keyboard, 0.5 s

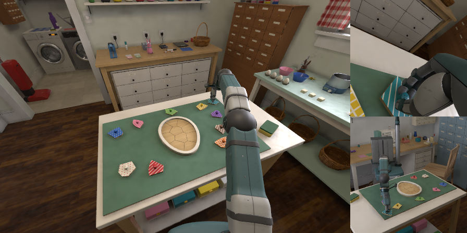R 254 537 796, -1 100 -5, 12 5 99, 10, tips 15 33 124, 24 56 126, 6 59 125. Base. Camera 574, 0 66 75, 100 0 0

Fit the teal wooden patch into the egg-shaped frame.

> a7 r33 s15 k2 q9 l5 x10
